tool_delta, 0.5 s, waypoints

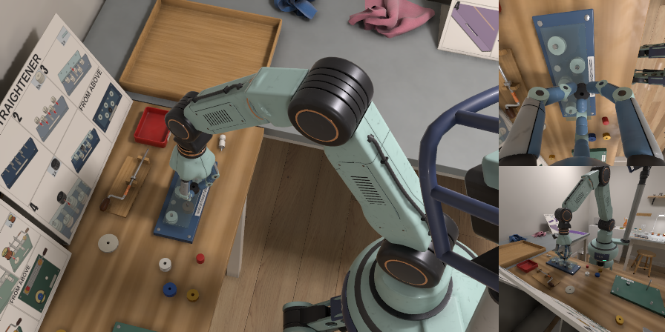R -73 1180 731, -1 100 0, 66 1 -75, 18, tips 0 -17 146, 15 8 146, -16 8 146. Base. Camera 1242, 4 83 56, 100 -4 0

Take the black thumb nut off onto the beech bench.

R485503482500500508485t500510495i487495494m512493493 B500500500
